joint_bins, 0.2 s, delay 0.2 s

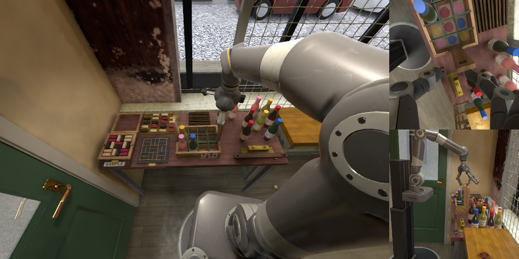R joints -10 -1 8 116 -21 69 7, 475 124 1166, 10 -1 -99, 99 -12 10, 42, tips 0 -34 176, 30 124 157, 0 31 178, -30 122 160. Torso joints 803. Base. Camera 13 170 1664, 59 11 -80, 18 -98 0

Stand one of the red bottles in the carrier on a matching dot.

141 142 120 119 137 120 88 71 128 128 128 128 128 128 128 128 128 128 128 128 128 128 128 128
